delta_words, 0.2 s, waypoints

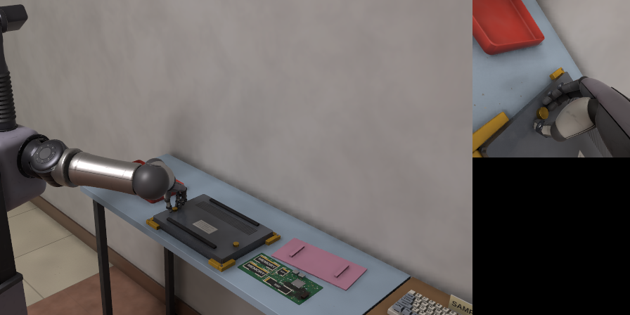R -173 949 1631, 0 100 0, 58 0 82, 25, tips 12 21 104, 20 58 105, 5 58 105, -8 34 55. Base. Camera 991, 1 43 90, 100 -3 0

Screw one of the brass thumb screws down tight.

R right 0 cw 1 close 2t500502500i500497500m500498500r500500500 B500500500
